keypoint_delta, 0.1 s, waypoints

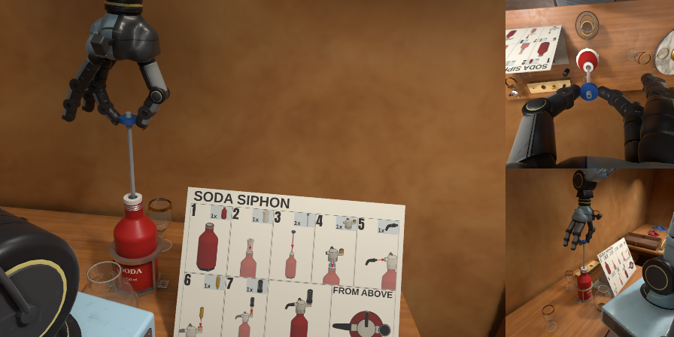R -212 236 695, -3 100 2, -98 -3 17, 28, tips 0 -28 175, 30 97 176, 0 23 178, -30 95 176. Camera 632, 3 43 90, 100 -7 0

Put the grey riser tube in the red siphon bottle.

R499548501487499501515501496t500511496i500500500m500483494r500500499
